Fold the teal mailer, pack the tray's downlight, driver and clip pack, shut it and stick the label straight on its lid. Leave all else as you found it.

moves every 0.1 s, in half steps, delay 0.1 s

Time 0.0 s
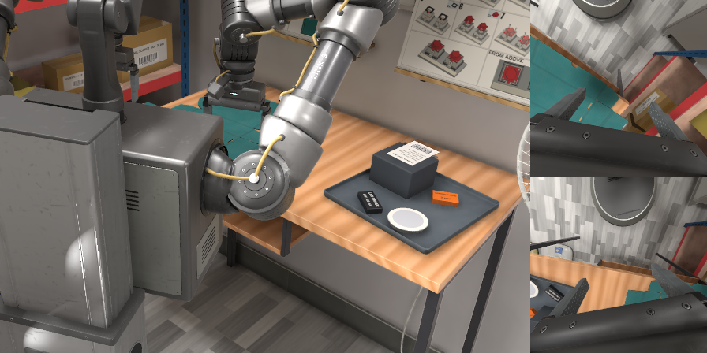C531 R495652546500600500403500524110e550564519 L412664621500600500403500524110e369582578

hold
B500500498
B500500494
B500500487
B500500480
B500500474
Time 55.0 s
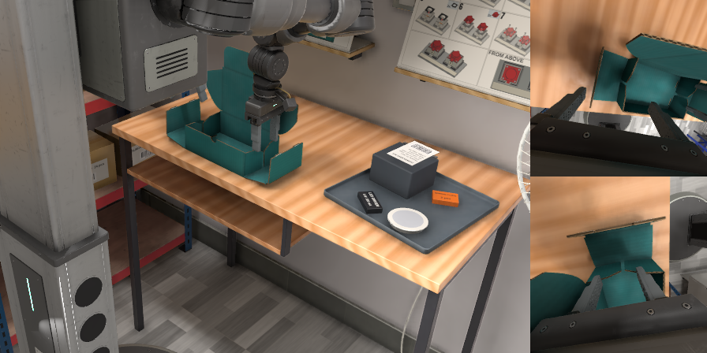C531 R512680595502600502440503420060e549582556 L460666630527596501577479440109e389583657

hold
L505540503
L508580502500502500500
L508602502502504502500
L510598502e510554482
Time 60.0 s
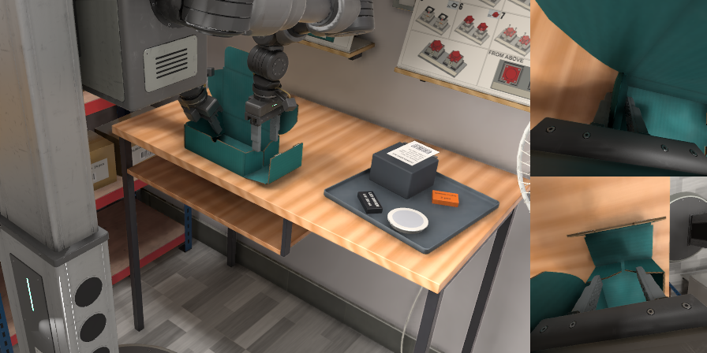C531 R512680595502600502440503420060e549582556 L477690633533586539577500436021e406607646

L495500505500500502490
L497500505500500502491
L499502504500500502492
L499502504500500500492
L502502502500500500494
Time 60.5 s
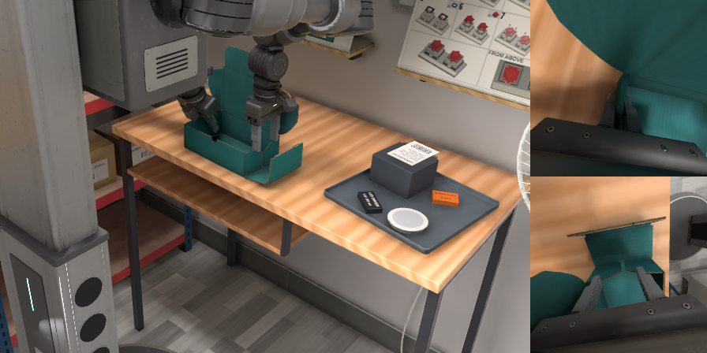C531 R512680595502600502440503420060e549582556 L476690634532587538576500436012e405606646

L502500500500500500494
L502500500500500502495
hold
hold
hold
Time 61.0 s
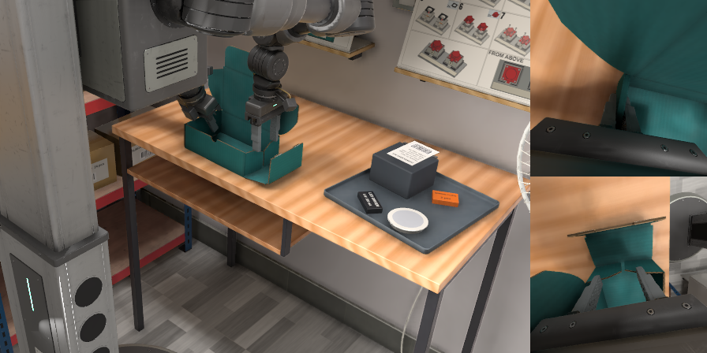C531 R512680595502600502440503420060e549582556 L476690634532587538576500435009e405606646

hold
hold
hold
hold
hold
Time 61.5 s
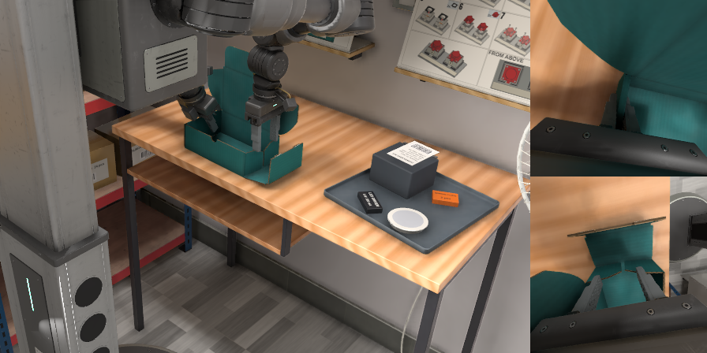C531 R512680595502600502440503420060e549582556 L476690634532587539576501435009e405606646

hold
hold
L504506501
L504510501
L504516501
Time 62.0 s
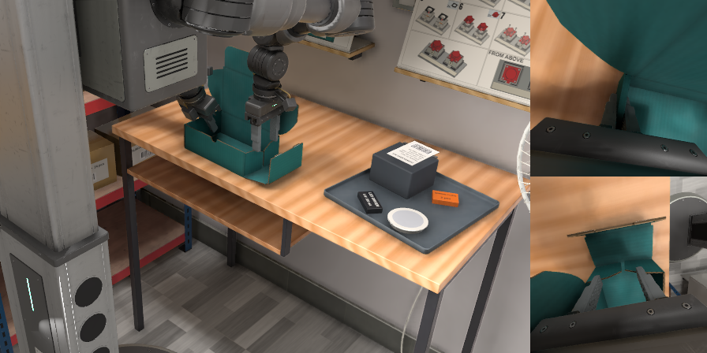C531 R512680595502600502440503420060e549582556 L475690634532587538576500435008e405606646

L504520501
L504528501
L504536501
L502540500498498500505
L502542500
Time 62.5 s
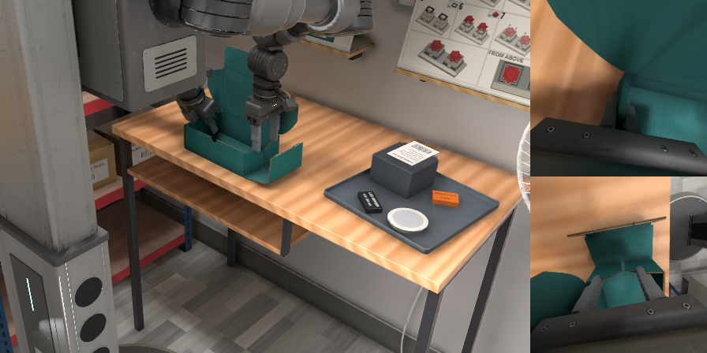C531 R512680595502600503440503420060e549582556 L476691634533586539576500435009e405607646

hold
L504538501500500500500
hold
hold
hold
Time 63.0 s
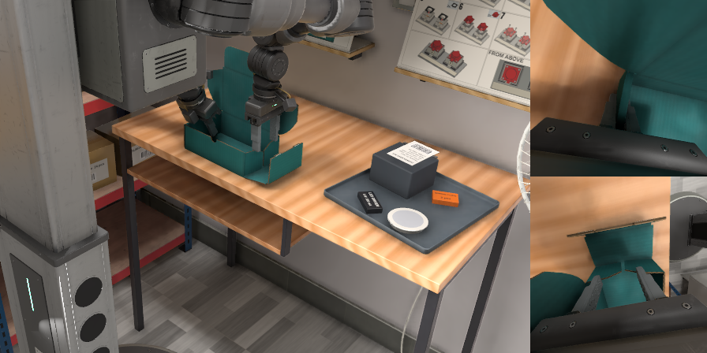C531 R512680595502600503440503420061e549582556 L475693634531588536576500436009e405607646

hold
hold
R499504494 L505520503
R499482494 L505512503
R500472498e505472503 L505510503
R502468502
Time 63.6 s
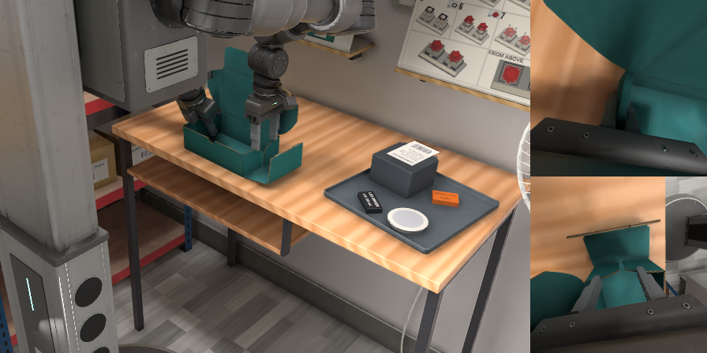C531 R511678594501600501440502420062e549582556 L475693634531588536576500435009e405608646

R500472500
R502476498500498500505
R505478495504482501500
R504478491506464501511
R505480487508444500500
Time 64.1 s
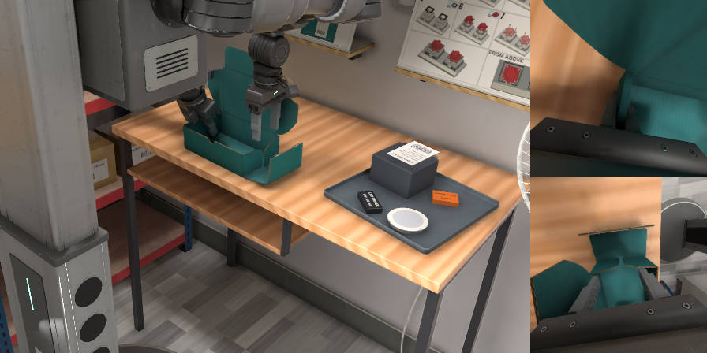C531 R512671593501600503447503416073e551575555 L475693634531588536576500435009e405607646

R505482485511432498509
R506486481513426497500
R508488481513424497509
R508490481513424495500e526480475
R508492483514426491508e523478478
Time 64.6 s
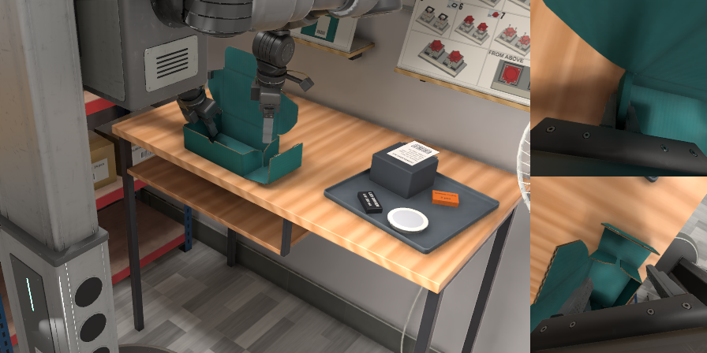C531 R513666588498599513505513401093e559570550 L475693634531588536576500435009e405607646

R510496482515424489500
R512500484513426488509
R510506492513432488500
R509512498513440488500
R506510501508458491500
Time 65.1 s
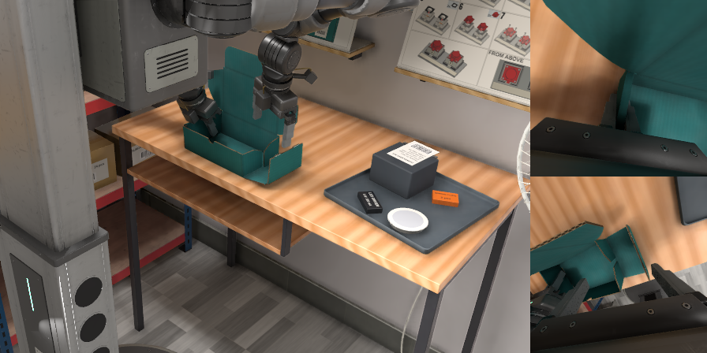C531 R515665584496597524563521425110e565567543 L475693634531588536576500435009e405607646

R505506503505476495500
R502504502502488498500
hold
hold
R502502502
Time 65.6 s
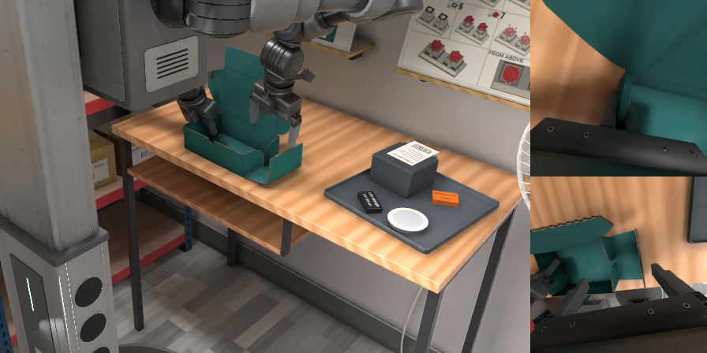C531 R515666584495596527575521437110e566568541 L475693634531588536576500435009e405607646

hold
hold
hold
R504502503
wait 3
R499542506e491528506
R496580507e484558507
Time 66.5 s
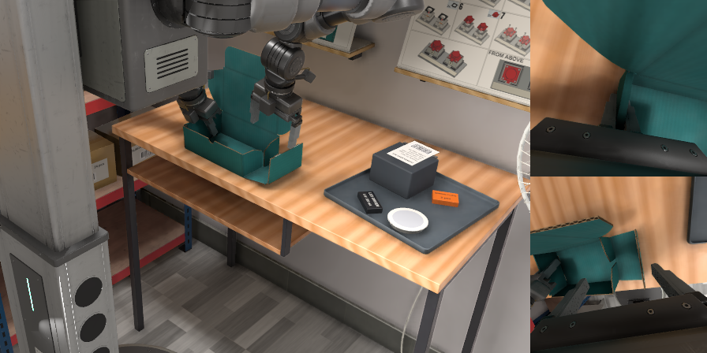C531 R516667585495596527575521437110e566568541 L475693634531588536576500435009e405607646

R492602507
R494598507
R495582503
R495562505
R492532511505500505500
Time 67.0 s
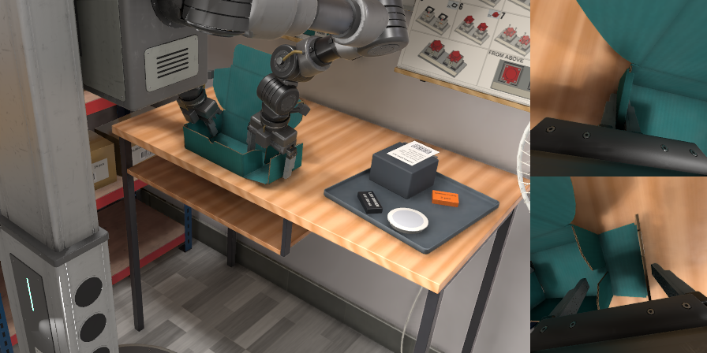C531 R514689586495596526575521437110e562585541 L475693634530588535576500435009e405607646

R487506514508500510500
R492478511512502513500
R494464509513500515500
R496456509516500513500e532480466
R497456514516502512500
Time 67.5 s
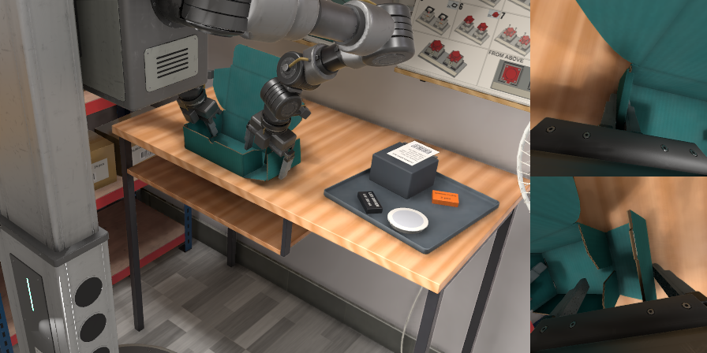C531 R512687588487593534572533439110e565588536 L475693634530588535576500435009e405607646

R498458520517504508500
R499462526519506506500
R498466530522508504500
R497470534524508503493
R498474540526510501500
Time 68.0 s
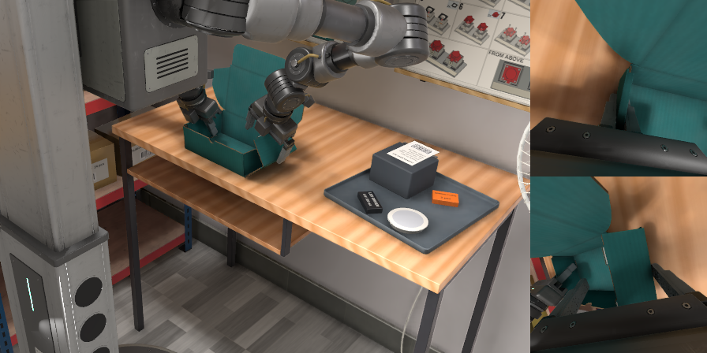C531 R511677593484585550567547443110e570586529 L475693634530588536577500436009e405607646

R497476542528512502482
R499482545530514502500
R499486543530514502493
R502494529524510503500
R507500516516506503481
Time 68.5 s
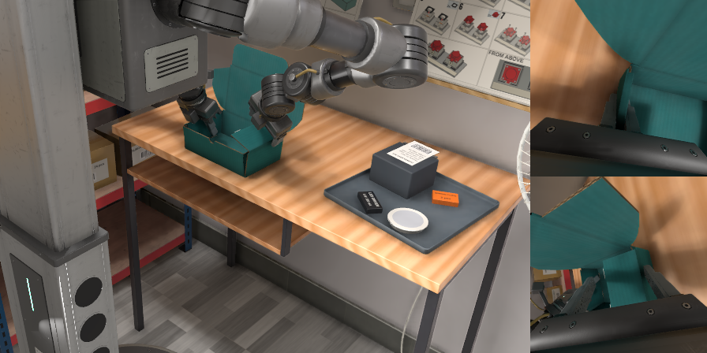C531 R510672603489570570561561449085e570594523 L475693634530588536577500436009e405607646

R509510504509504504500
R509514496504500503478
R509518494498500498500
R507514495495500495493
R504518499488500487500e494486529
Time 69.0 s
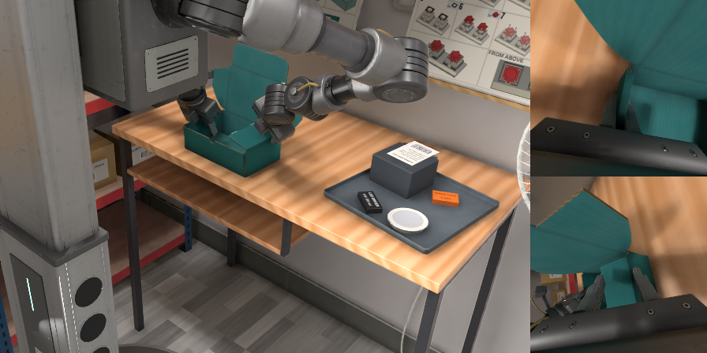C531 R513674602491567573559563450046e570598519 L475693634530588536577500436009e405607646

R500518502481498482500
R495518505477498475500
R494510507476500470500
R495510505474500470500
R497512505474500470500
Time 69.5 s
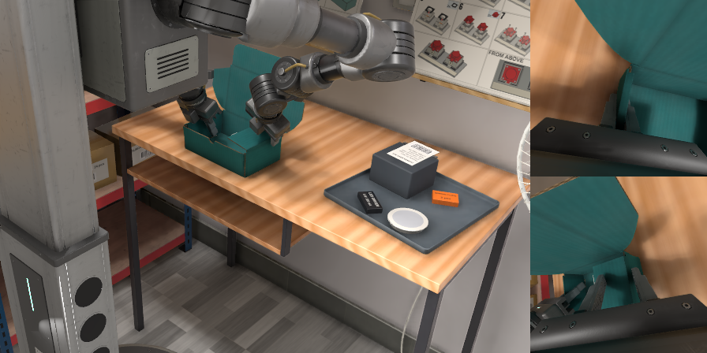C531 R513677602505579562570541442046e566594531 L475693634530588536576500436009e405607646

R499516506474500470500
R499518506474500468497
R501526504474500468500
R501532504474502470494
R502536502482502480500
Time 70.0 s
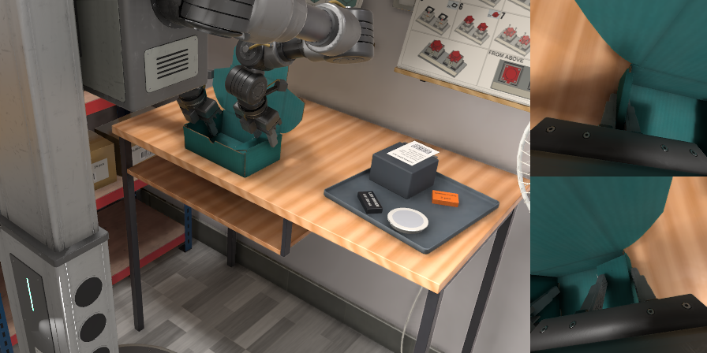C531 R513681603527586543577508436041e549594551 L475693634530588536577500436009e405607646

R500534500493500492496
R502534498
R502534500500500502497
R502528500500500502500
R500524502
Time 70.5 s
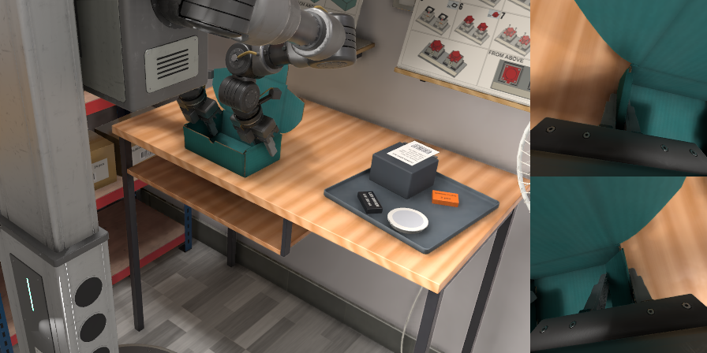C531 R513688602533586538576500435036e541598555 L475693634530588536576500436009e405607646

R500518500
R500514500498500502490
R504508499498500502490
R504506499500498502490
R507502495500498502490
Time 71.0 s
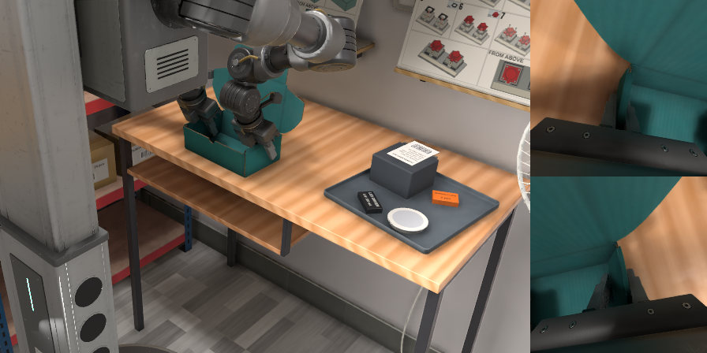C531 R514690602533586538576500435026e542599554 L475693634530588536577500436009e405607646

R507500495500500502490
R509498494498500500490e506490499
R507498495498500500490
R507498497498500500491
R504500501500500500494
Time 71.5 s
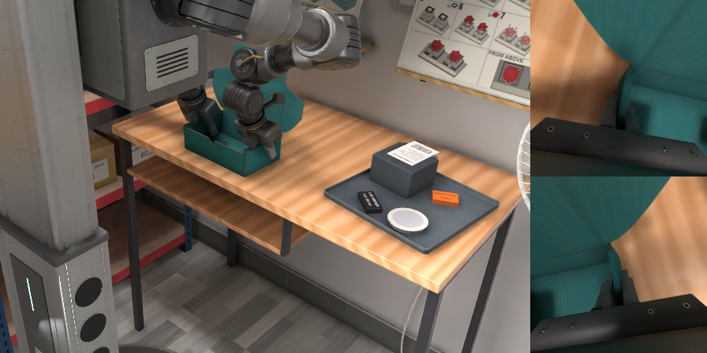C531 R515690600532586538576500436012e544598553 L475693634531588536576500435009e405607646

R502500500500500500494
R502500502500500500495
R500500502500498500495
hold
hold
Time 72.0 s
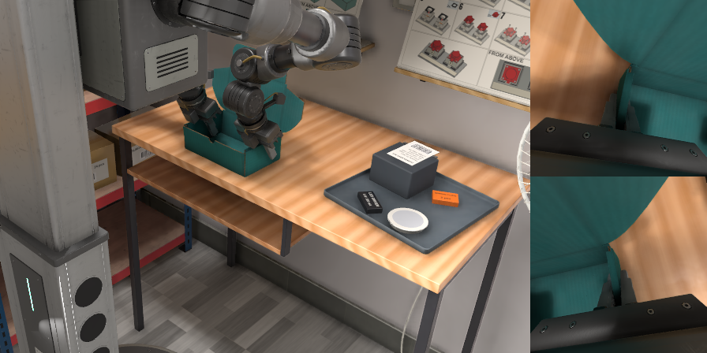C531 R516690600533586538576499435008e544598553 L475693634530588536576500436009e405607646

hold
hold
hold
hold
R500504502
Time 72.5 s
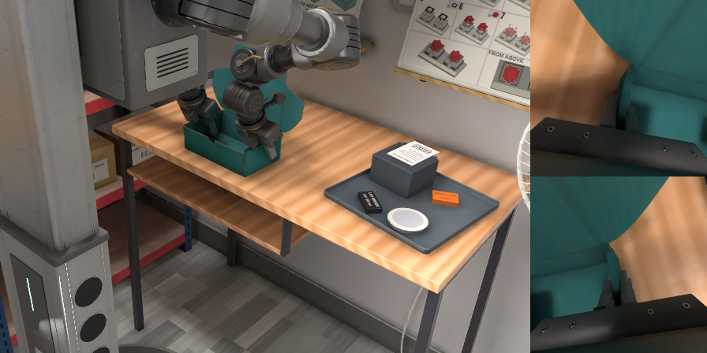C531 R516690600533586538576499436008e544598553 L475693634530588536576500435009e405607646

R500508500502500502507
R500514500
R500520500
R500526500
R500530500498498502505
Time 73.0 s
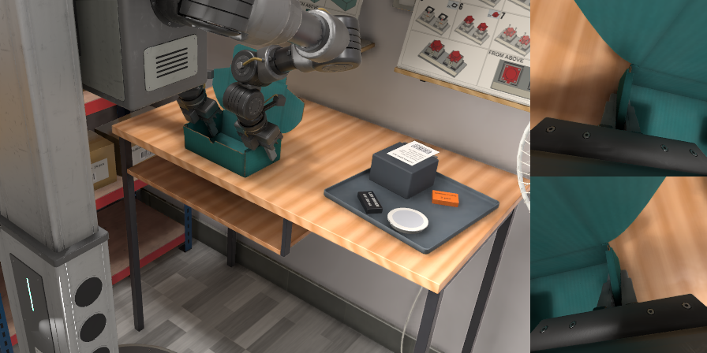C531 R516691600533586539576500435009e544599552 L475693634530588536576500436009e405607646

R500536500
R502538502
R502536502
hold
hold
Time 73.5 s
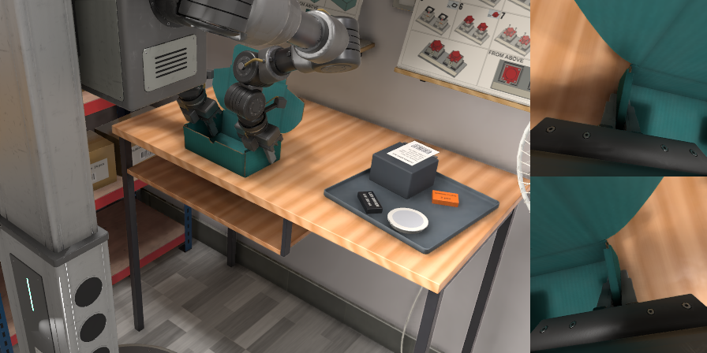C531 R515693600530588535576500435009e544599552 L475693634530588536577500436009e405607646

hold
hold
hold
R503514505 L504502501
R505500505 L506496501
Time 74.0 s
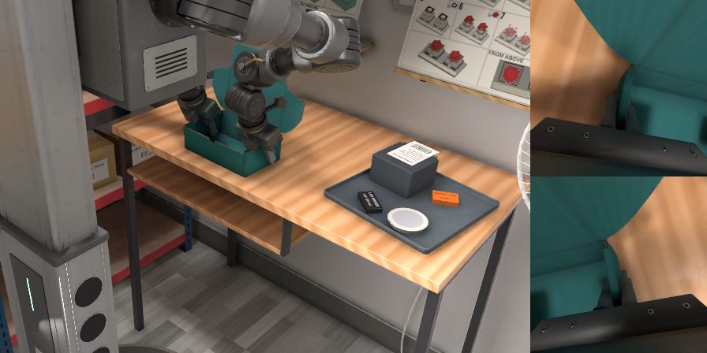C531 R515693600530588535576500435009e544599552 L475693634530588536577500436009e405607646

R516496512 L517496508
R531498519 L532496515505500495500
R550500527505498497500 L548500522502498498500
R566502534 L565502530
R575504540502498498500 L575502534
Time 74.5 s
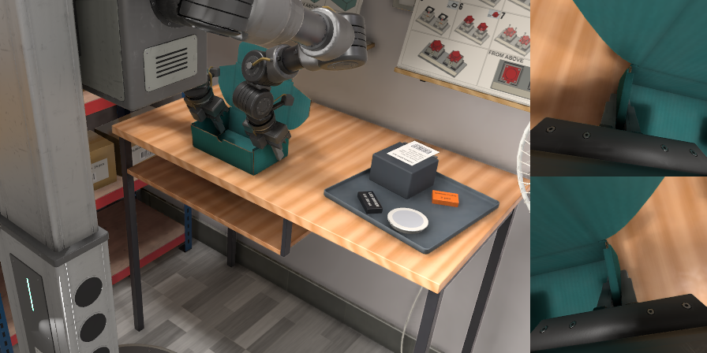C531 R522692604531587538577500436009e547597551 L482692637532587538577500436009e408607645

R575504542502498498500 L574504536500498500500
R561504533502498498500 L559504529
R542504525502498498517e506488501 L541502519500498498517
R523502515 L523502509
L509500504
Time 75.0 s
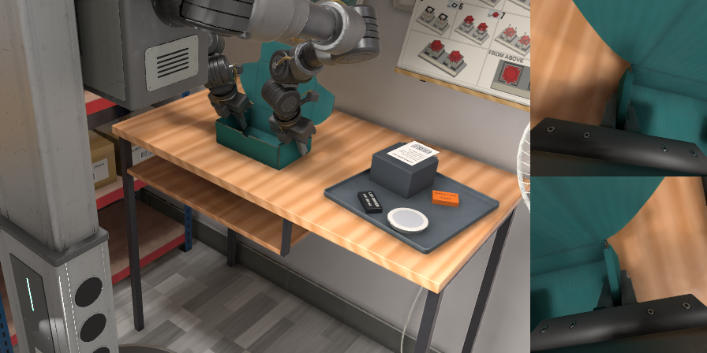C531 R537692611530587538578500438009e551592549 L496692644531587538578500437009e420605643

R502498500 L502498500
R499492496 L498492498502500500500
R491474486495502503500 L490474488495500505500e507484508
R483454476486502509500 L480454477487500512500
R476444468481500514500 L474444470483498515500
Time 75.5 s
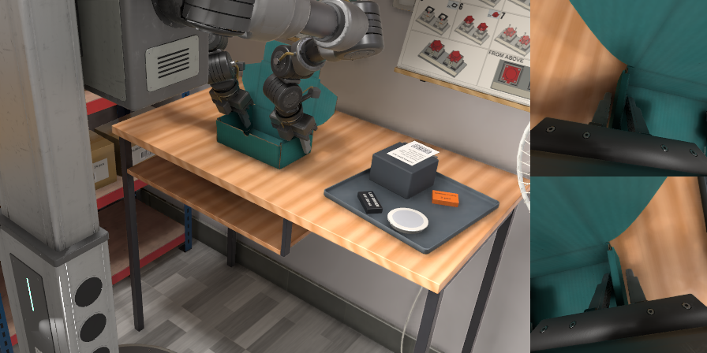C531 R536688610529589536578500437026e553590549 L496688643529589536578499437026e421604643

R472444466481500514500 L472444468480498516500
R471446463480500516500 L470446465480500518500e522452513
R470450465481500514474 L472450468482500517474e527436516
R480472477486500509500 L480472477489500512500e522450511
R489494492 L492494488e516474503
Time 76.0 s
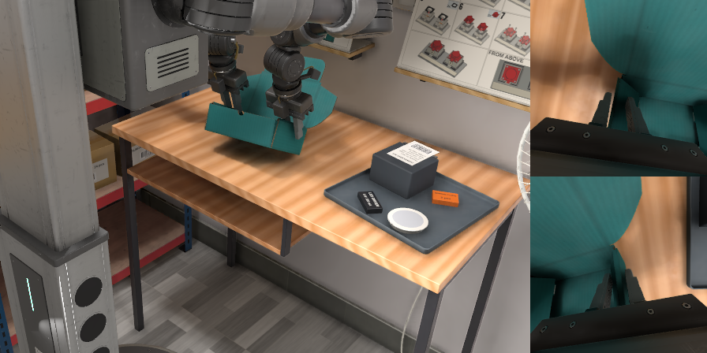C531 R529675602517596522578500438018e556580549 L489675635518596522578500437024e425594647

R496512501 L499512496e510488500
R495518503 L501520496e509496498
R493522505 L501530496e503508496
R492526509 L500540498
R491526512 L498548502
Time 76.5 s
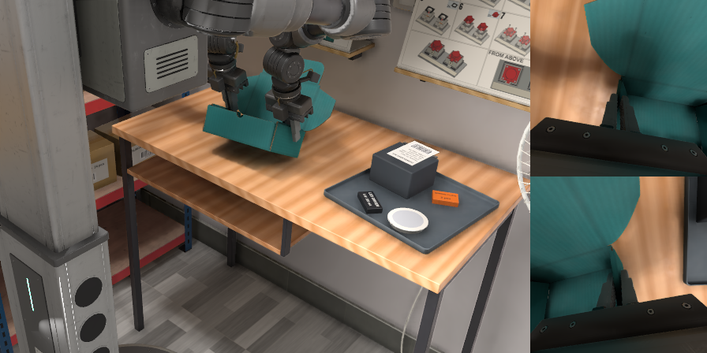C531 R529678600518596520578498438010e555581550 L489674634517596522578501437007e427589647

R491526514 L497554504496500501500
L495556505
hold
R487510522
hold
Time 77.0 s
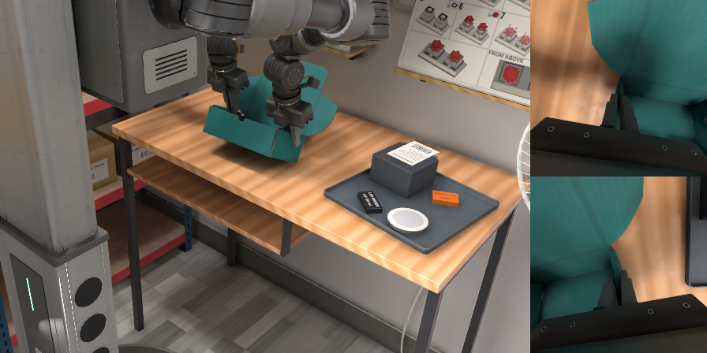C531 R530681599518596520579499438009e555584549 L490675633517596522578500437006e428589647

hold
R488506518 L492540507
R488504516 L492526507496500501533
R489504514 L492512507
R490500508 L495500503e504484503
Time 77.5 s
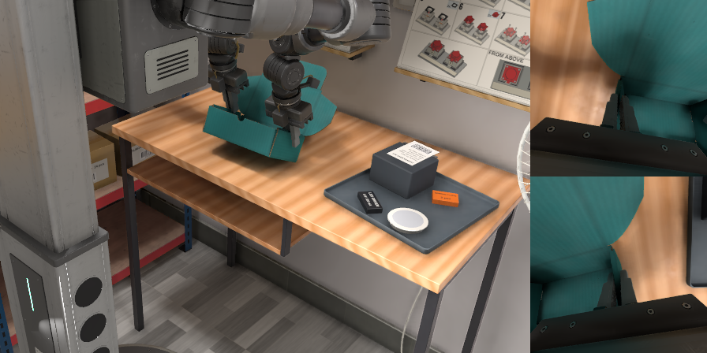C531 R529681600517596520579499439009e555584549 L489675634517596521578500437006e427589647

L498496500e507476504
L500494498e508478502
R503498496 L501494496
L503496496
hold
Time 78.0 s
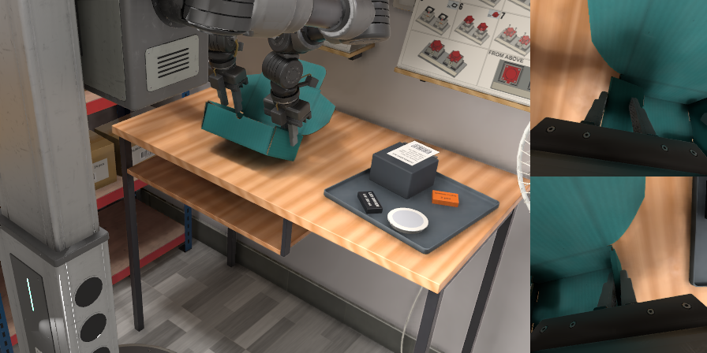C531 R528680600516597520579500438008e555583550 L489673634516597520578500437040e428585648

hold
R497502504 L498500502
L498500500
hold
hold
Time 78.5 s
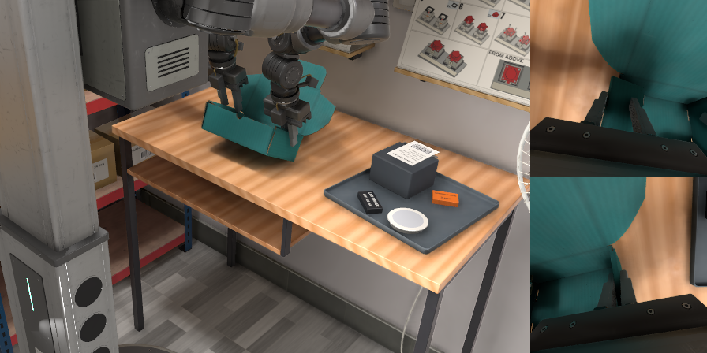C531 R528681601516597520579500438008e555584549 L489673634517597520578500437040e428585648

hold
R500500500 L498500498
L499500496
hold
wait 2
L498504498489492496503
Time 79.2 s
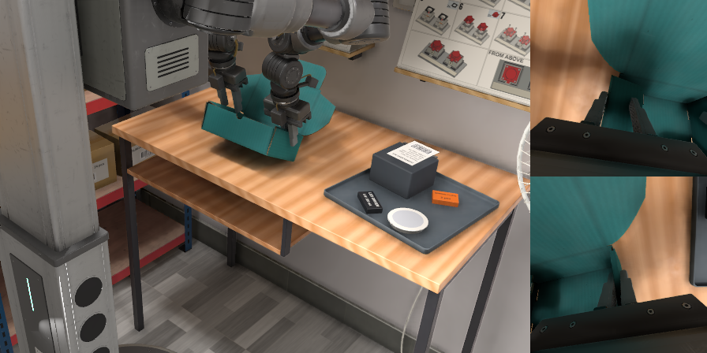C531 R528681601516597520579499438008e555584549 L489673634517597520578500437040e428585648

L498508498479486492506
L503512496471486490500
L508512493469488490500
R496502499507502497500 L508516489
R495504495511502494500 L507522487493500496500
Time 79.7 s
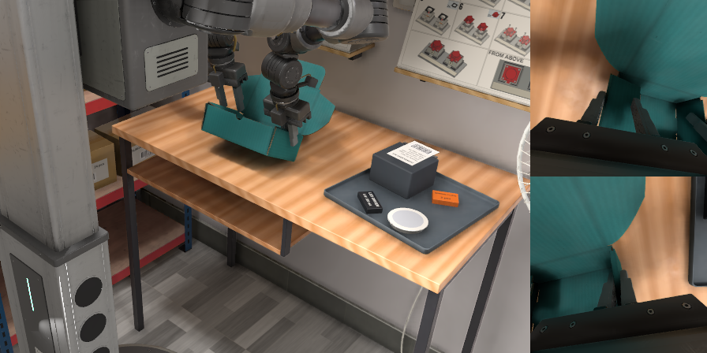C531 R528680600518596520579498438008e555583550 L489673633521598506583485446046e421586650

R493506492518502492500 L503524484504504493500
R493506492521502488500 L495524483511504488500
R490506490526500483500 L490526481518502483500
R488508489526500483500 L486526481520502482500
R490510490524502483500e485528505 L488526481523500480500
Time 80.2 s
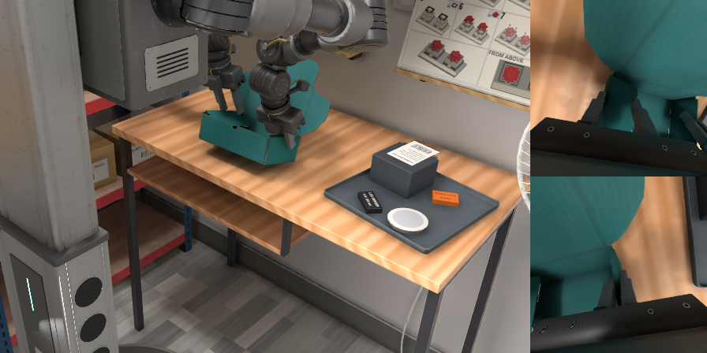C531 R527681598529589535578499438008e555587548 L489674630528595511581482444045e418589651

R490510490523502486500 L489526483523500480500
R491508492521500488500 L491526486520500482500
R491508494516500491500 L490524490515500485500
R493506496511500496500 L495520493508500489500
R494506499506502499500
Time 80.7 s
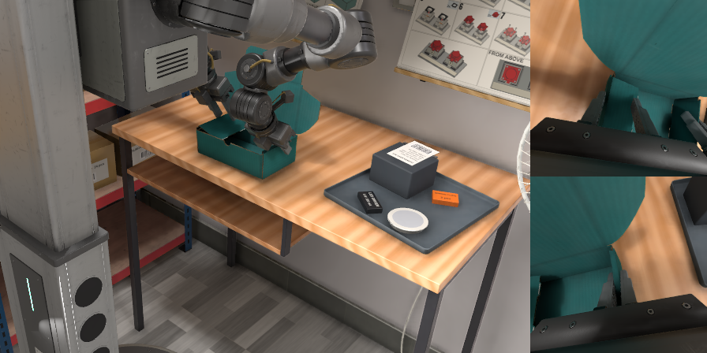C531 R525683595542574552578499438008e550596549 L486677626542586528578482440045e413596649

L500518498
hold
hold
L502518500506502511500
L506516501515502524500e588496471
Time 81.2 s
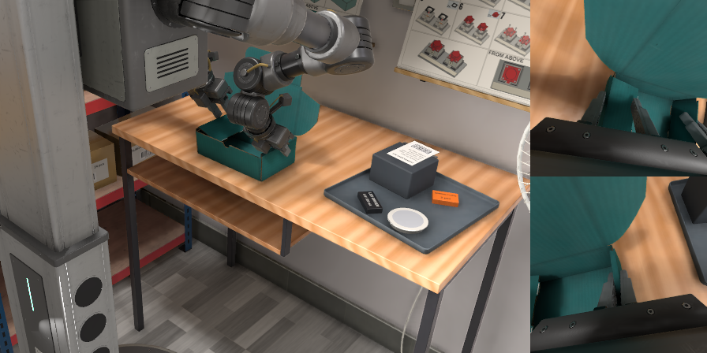C531 R524684595543573553578499437008e549598549 L486676625544585530578482440045e412597649

L511518498520502531500e620488456
R497500504 L508518500522500531512e621482448
R497498504504498501500 L502516502524500532500e616476443
L494514507522500529500e611460439
R497498504 L496510509517500518500e578460457
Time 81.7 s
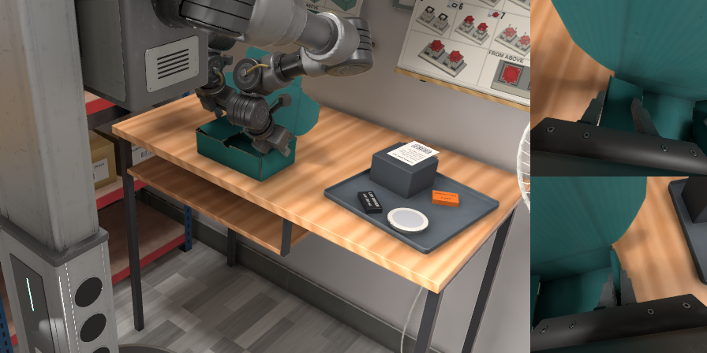C531 R524684595543573553578500437008e549598548 L486678625523586545578512438052e439593639

L498508508507500506500e537472481
L497514505495500493500e494484511
L495518505489500485500e467492530
L495516505489500485500
L497512504493500492500
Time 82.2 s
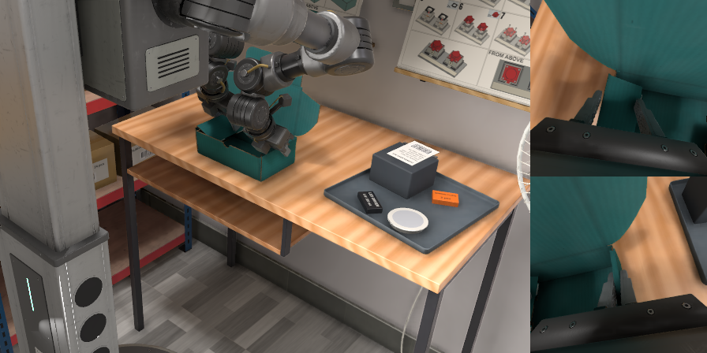C531 R524684595543573553578500437008e549598549 L486681626521585548578515439058e446586636

L499510504496500497500
hold
L497506504
hold
hold
